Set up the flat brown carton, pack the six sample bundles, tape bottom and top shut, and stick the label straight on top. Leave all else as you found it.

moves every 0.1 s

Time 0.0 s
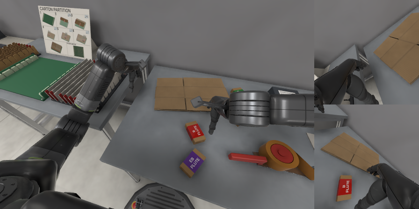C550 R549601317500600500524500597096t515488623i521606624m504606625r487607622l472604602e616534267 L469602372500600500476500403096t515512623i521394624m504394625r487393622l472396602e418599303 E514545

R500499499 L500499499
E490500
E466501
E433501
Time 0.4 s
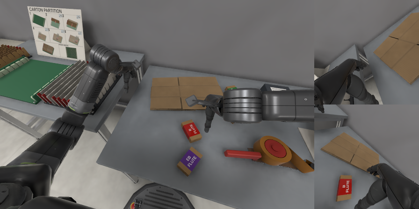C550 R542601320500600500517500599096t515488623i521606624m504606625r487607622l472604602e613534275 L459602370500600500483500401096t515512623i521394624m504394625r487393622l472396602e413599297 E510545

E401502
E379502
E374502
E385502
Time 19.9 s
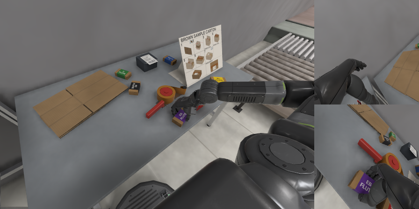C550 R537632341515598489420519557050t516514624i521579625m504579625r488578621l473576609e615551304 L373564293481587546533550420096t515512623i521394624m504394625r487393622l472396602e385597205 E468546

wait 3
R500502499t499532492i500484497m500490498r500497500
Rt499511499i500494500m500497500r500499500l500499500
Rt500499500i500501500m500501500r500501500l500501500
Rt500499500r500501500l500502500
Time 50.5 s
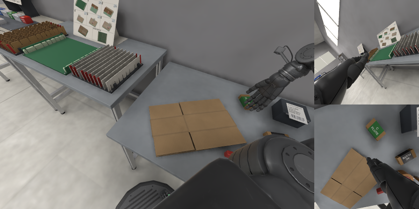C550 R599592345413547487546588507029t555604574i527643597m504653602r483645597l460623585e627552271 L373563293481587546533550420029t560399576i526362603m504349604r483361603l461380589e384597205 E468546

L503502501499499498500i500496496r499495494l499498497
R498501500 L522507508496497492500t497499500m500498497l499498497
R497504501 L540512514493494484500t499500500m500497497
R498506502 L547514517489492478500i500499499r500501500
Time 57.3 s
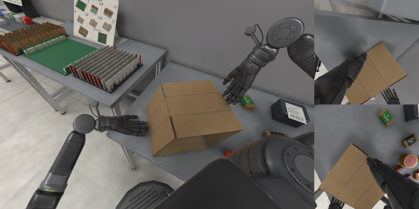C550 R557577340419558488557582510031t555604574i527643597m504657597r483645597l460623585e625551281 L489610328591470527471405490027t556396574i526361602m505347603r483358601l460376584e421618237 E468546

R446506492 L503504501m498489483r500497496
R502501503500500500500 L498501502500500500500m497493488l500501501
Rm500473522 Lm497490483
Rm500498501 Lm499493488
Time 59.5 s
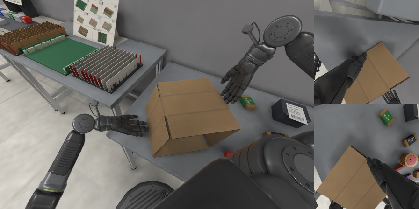C550 R557576339420558488558581510030t555604574i527643596m504653602r483646597l460623585e625550282 L489609327591470527471405490029t556396574i526360601m504346601r483360603l460377585e421617236 E468546

Lm503495495
hold
Lm503495493r500497496
hold
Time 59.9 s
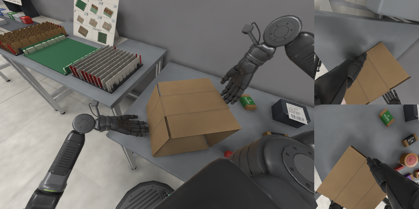C550 R556576339420558488558581510030t555604574i527643596m504653602r483646597l460623585e625550282 L489609327591470527471405490029t556396574i526359601m504346602r483358601l460377585e421617236 E468546

Lm503495493
Lm503494492
Lm502495493
R497499500499500502500 L499503500m502494492
R493497500498499506500 L497505498500499499500
R489495499498498510500 L495507497500499498500m502494491
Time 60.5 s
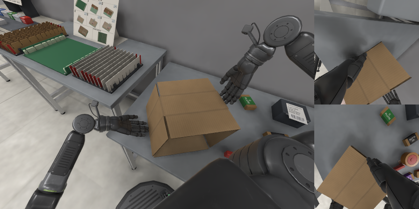C550 R555576339418555487554583509030t555604574i527644596m504653602r483646597l460623585e625550282 L488610327591469528471405490028t556396574i526359601m505347603r483358601l460377585e421618235 E468546

R486495498498498510500 L494508496499499498500
R484496498498498508500 L495507496m501493490
R482497498498498505500 Lm499492489
R481499497
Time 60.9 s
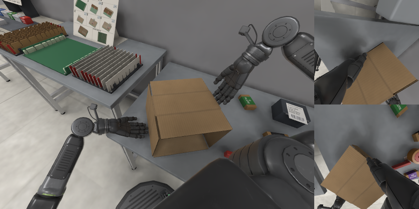C550 R549574338412545483544589508030t555604574i527644596m504654602r483645598l460623585e624550283 L487611326590467529469406490027t556396574i526359601m508350607r483358601l460377585e421619233 E468546

R481500497500500501500 L498503500499500502500m497490487
R481500497 Lm497490486
R482500496 Lm496490485
R482500497m501499501e497502509 L498502499m496490485
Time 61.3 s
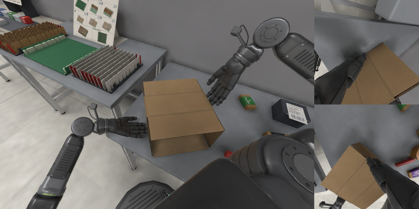C550 R543574337412545483544589508030t555604574i527644596m504654601r483645598l460623585e623550286 L487611326590468529469405490027t556396574i526359601m507350607r483358601l460377585e421619233 E468546

R482501497m501499500e497502509 Lm495489484
R482501497e497502509 Lm495489483
R489500498m500498501e498501505 Lm495490483
Rm500498503e500499500
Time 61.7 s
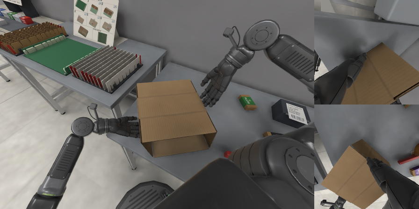C550 R536575336412545483544589508030t555604574i527643596m505654600r483645598l460623585e622551290 L487611326590467529469405490027t556396574i526359601m505349605r483358601l460377585e421619233 E468546

R499499500m499497504
Rm499495507 Lm496491485
Lm496490486r500497495
R491501498m499496506 L497503498m496489485r499497495
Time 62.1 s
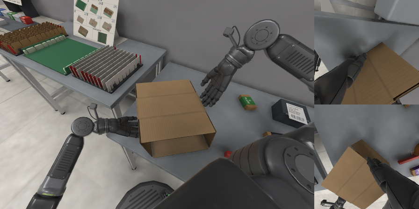C550 R536575336412545483544590508029t555604574i527643596m504651604r483644598l460623585e622550290 L487611326590468529469405490027t556396574i526359600m504350601r483358601l460377585e421619233 E468546

R480504496m499498502 L496503498499500499500m497489487r499497495
R473507495m499501498 L494504497500500497500m497489488r499497494
R471509495m500505494 L492504497501500495500r499497495
R472511495m500506494 L491505497501500494500m498490489r500501500
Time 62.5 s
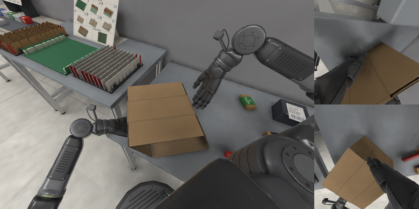C550 R527578334412545483544589508028t555604574i527643596m504651606r483644599l460623585e620550296 L486610325588463528465407488028t556396574i526359600m503348600r482355598l460377585e421620232 E468546

R473512495m501505494 L491506497501500493500r500498496
R475512495m502505493 L491506496501500494500m499491489r500498495
R479511496m502504493 L491506496501500494500m500491489r499497493
R486508497m502504493 L493505497501500496500m500491490
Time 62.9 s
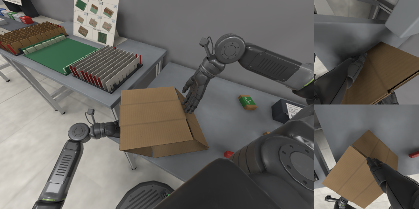C550 R517583332412545483544589508032t555604574i527643596m505659595r483644598l460623585e616549302 L483611324584452527455412485028t556396574i526359600m503347601r482354595l460377585e424622229 E468546

R493504498m501500499 Li500501500r500500501
Rm499493509 Li500500499r500499501
R499499500 Li500497496m501491488r500500502
Rm498493510 Li501496494r500502503
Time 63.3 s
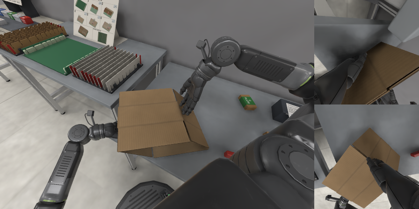C550 R515584332412545483544590508031t555604574i527643596m505656598r483644598l460623585e615549304 L482611324583450527453413484028t556396574i526360601m503347602r482353594l460377585e424622228 E468546

Rm497495507 Li501496494
Rm497495507 L498503500499500501500i500496495m501491486
Rm498493508 Li500500499m501490486
Rm500492508
